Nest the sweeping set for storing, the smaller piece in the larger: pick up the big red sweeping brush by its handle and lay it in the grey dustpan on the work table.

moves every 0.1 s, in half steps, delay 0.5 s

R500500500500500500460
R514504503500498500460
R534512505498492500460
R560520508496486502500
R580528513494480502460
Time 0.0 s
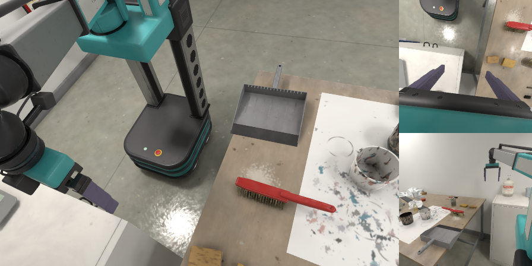C555 R424618297500600500592500461128e419555321

R593534515490472502477
R599536516488468502500
R601538516488464502500
R601540516488460502500
R601540516486458499500
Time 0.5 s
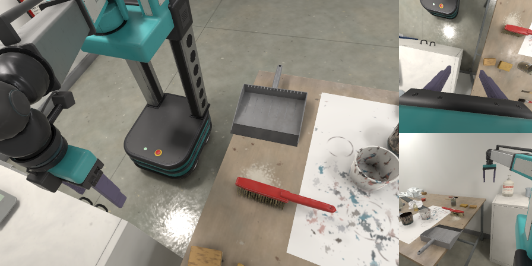C555 R433621298499600498595500468078e425557322

R603540516484456497500
R603540516484454495500
R603542516484454495500
R603544516486454493500
R603544518486452491500
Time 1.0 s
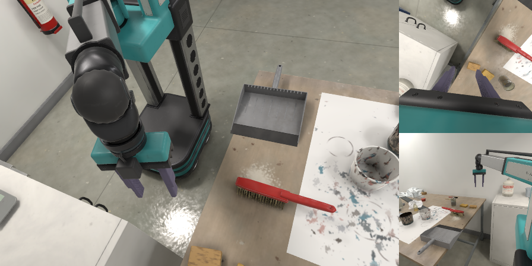C555 R460632302500599487600500501065e448566333

R603544518486452491500
R603544518486454491500
R603548518488456490500
R601548518490458488500
R599550518490460488500
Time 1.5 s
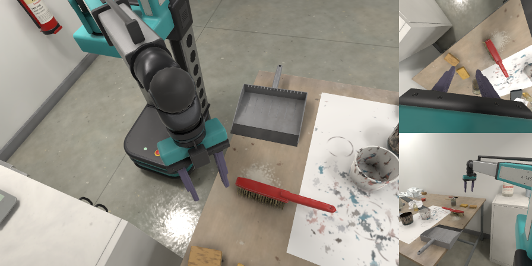C555 R488643306512596475590500543065e466578344

R599552516492462488500
R597556516494466490500
R592556513494470490500
R578554509496476492500
R558550502498482494500
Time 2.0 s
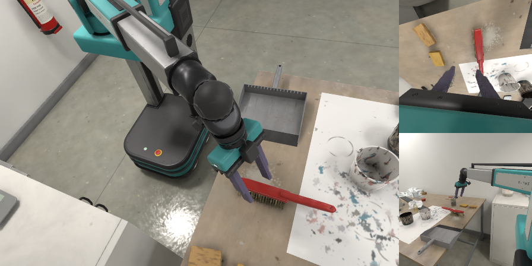C555 R516656311531592474565500576065e479592350

R534534499498490496500
R514514501
hold
hold
R500502498
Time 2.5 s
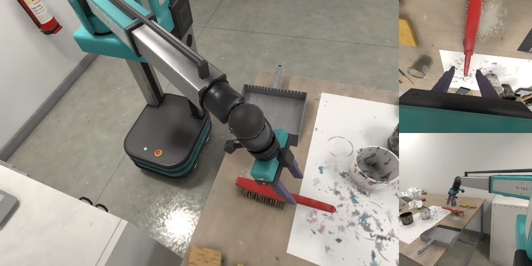C555 R540671314544587480541500591065e493608348

R510518494
R520534491
R530548487
R533558485
R533558485
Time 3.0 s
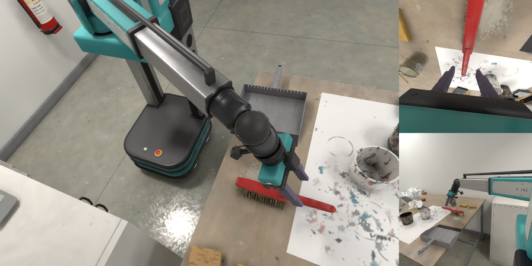C555 R543674314546587480539500592065e495612347

R530554487
R524544489
R516532493
R508518496
hold
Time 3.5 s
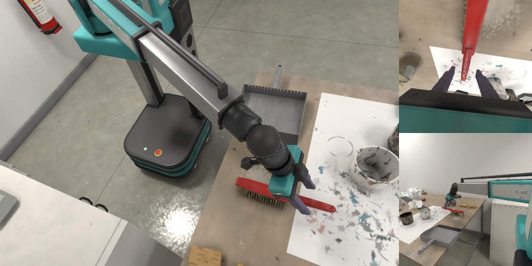C555 R550686311546587481539500592065e501621344

hold
hold
hold
R500500500500502500460
R500500500500502500460
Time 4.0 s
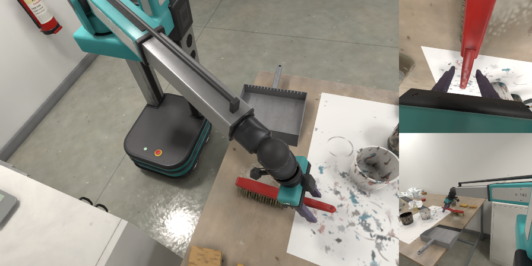C555 R555695309546587481539500592065e507630341

R500500500500500500460
hold
R500498500500500500460
R500498500500500500475
hold
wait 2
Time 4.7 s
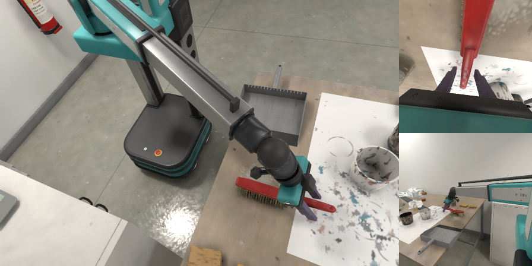C555 R555694309546587480540500592044e507630342

hold
R500496500
R500478500
R500454502
R498428506
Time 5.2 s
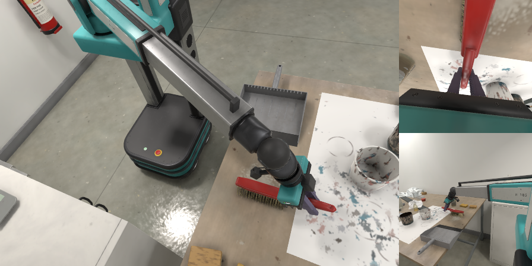C555 R555694309546587480539500592022e507630342

R498412512502502502500
R497412534502508502500
R496426560500516502500
R495452582500522500500
R493474594500526500500
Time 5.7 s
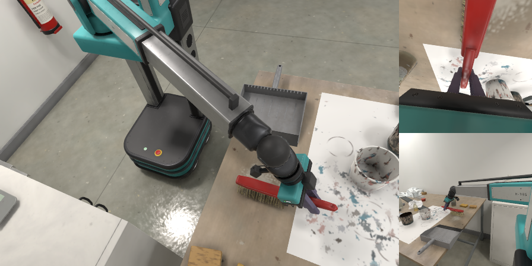C555 R555690309546586480540500592022e506626342

R492490598500528502500
R492496600502530502500
R492498600502532502500
R492498600502532502500
R492500600502530502500
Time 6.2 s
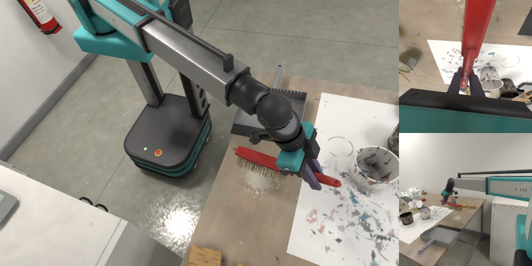C555 R554670321544586475549500587022e506609357

R492502600502528502500
R492510598502524502500
R493518592502522502500
R495530568502516500500
R496536542502508500500
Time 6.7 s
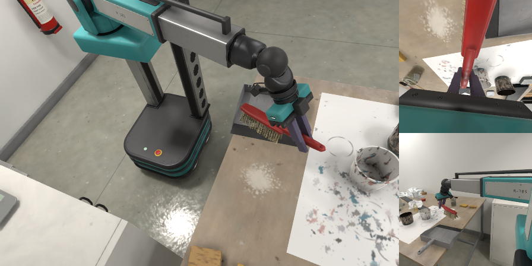C555 R552669348535586463572500569022e508608389

R497524520
R500508506504500502500
hold
hold
R498516500
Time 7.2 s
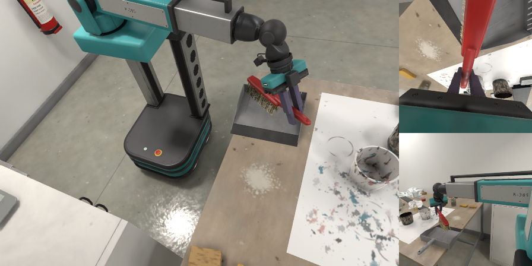C555 R551673372526586456586500552022e511612415

R498536502
R498548500
R500550500
R500548500
R500542502
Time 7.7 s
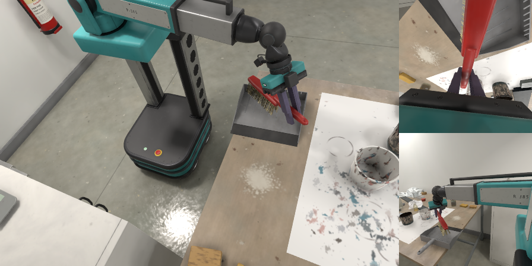C555 R551676374526586457586500551022e511614417

R498532502
R498520502
R498510500
hold
hold
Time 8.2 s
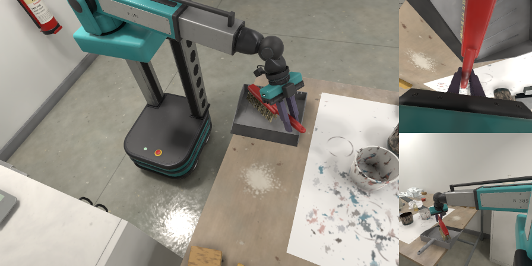C555 R551688374526586456586500551022e511624417

R500502500500500500540
R500502500500500500540
R500502500500500500540
R500502500500500500540
R500502500500500500540
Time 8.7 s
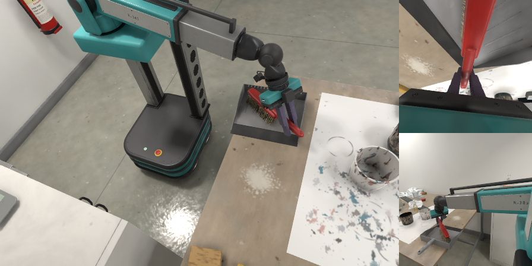C555 R551693374525587457586500551022e511628416

R500500500498500500522
hold
hold
R498496500
R494478510
R487454520
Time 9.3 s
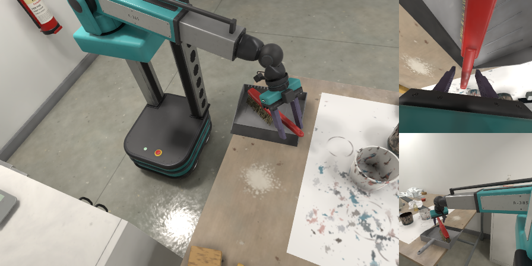C555 R551694374525587457586500551062e511629416

R483432527
R483416529
R483410527
R485412523
R489422518
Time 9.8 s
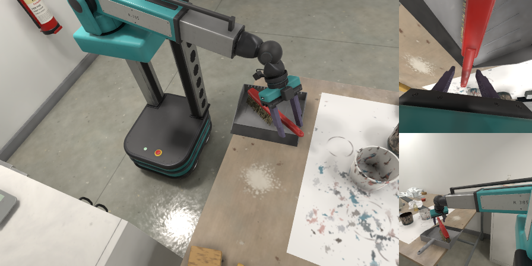C555 R550690376525586457586500551065e511627417

R494438512
R498464504
hold
hold
hold
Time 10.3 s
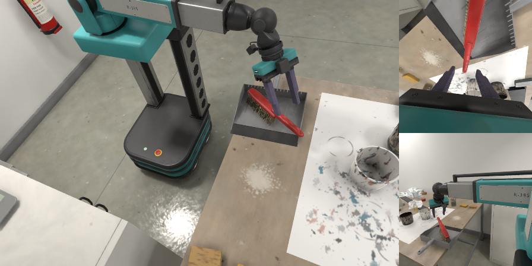C555 R545668383525586457586500551065e506609424

hold
hold
hold
hold
hold
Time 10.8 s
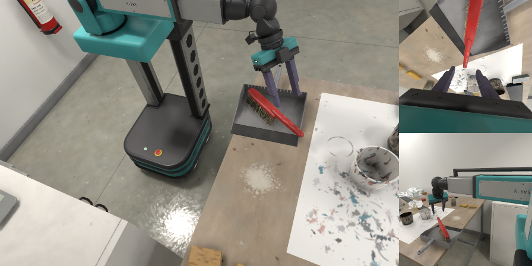C555 R545662384525587457586500551065e505602426

hold
hold
hold
hold
hold
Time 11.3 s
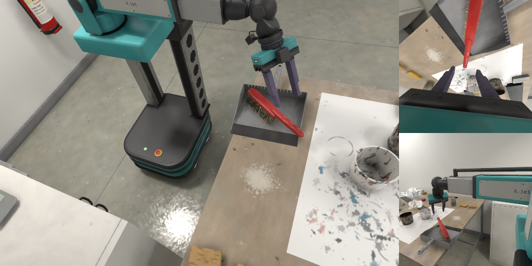C555 R545662384525586457586500551065e505602426

done
